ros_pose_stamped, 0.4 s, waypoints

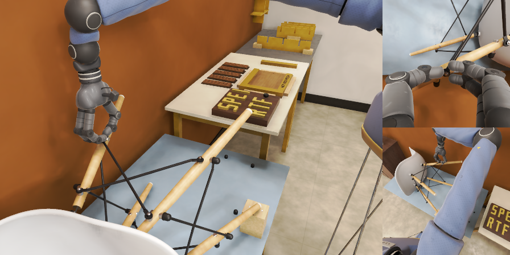R 905 -247 396, -6 11 -99, 55 83 6, 8, tips 0 -16 158, 15 13 159, -15 16 161. Base. Camera 686 528 889, -5 -86 -51, -100 6 0
pose: {position: {x: 0.9053, y: -0.2467, z: 0.3960}, orientation: {x: -0.285, y: -0.957, z: -0.042, w: 0.042}}
gripper: {position: 0.0078}
thumb: {thumb_x: 0.0000, thumb_y: -0.0160, thumb_z: 0.1582}
index: {index_x: 0.0152, index_y: 0.0125, index_z: 0.1591}
middle: {middle_x: -0.0152, middle_y: 0.0161, middle_z: 0.1609}
base: {forward: 0.0000, left: 0.0000, turn_left: 0.000}

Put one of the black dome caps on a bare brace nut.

pose: {position: {x: 0.9055, y: -0.2477, z: 0.3975}, orientation: {x: -0.285, y: -0.957, z: -0.043, w: 0.043}}
gripper: {position: 0.0084}
thumb: {thumb_x: 0.0000, thumb_y: -0.0158, thumb_z: 0.1586}
index: {index_x: 0.0152, index_y: 0.0146, index_z: 0.1597}
middle: {middle_x: -0.0152, middle_y: 0.0152, middle_z: 0.1604}
base: {forward: 0.0000, left: -0.0001, turn_left: 0.000}
